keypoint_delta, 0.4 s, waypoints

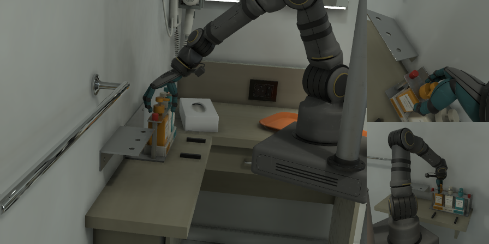R -39 430 1470, 1 100 1, -100 2 -10, 51, tips 12 8 105, 18 71 105, 3 71 105. Base. Camera 571, 2 30 95, 100 -5 0

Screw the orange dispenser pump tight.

R499497502458501560535499438t500500500i500500500m500500500 B500500500
